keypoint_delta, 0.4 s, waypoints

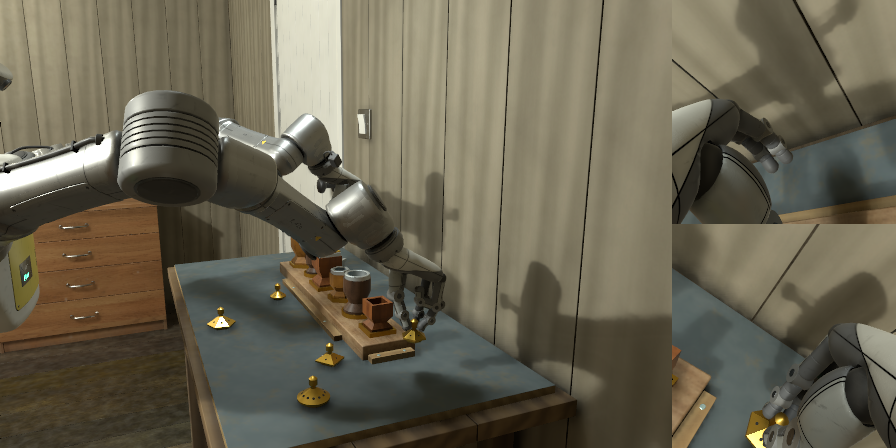R 132 365 884, 0 100 0, 95 0 30, 5, tips 16 35 134, 26 56 136, 7 58 136, -11 46 63. L 30 264 1199, 0 100 0, -75 0 -66, 67, tips 12 -9 134, 26 -92 136, 7 -92 136, -11 -43 71. Base. Camera 1295, 0 21 98, 100 1 0

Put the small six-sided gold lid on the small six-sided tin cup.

R475437562503499505494499494t500510497i499495498m500495498r500501498 L490505596509500498491500504t500500500i500500500m500500500r500500500 B500500500
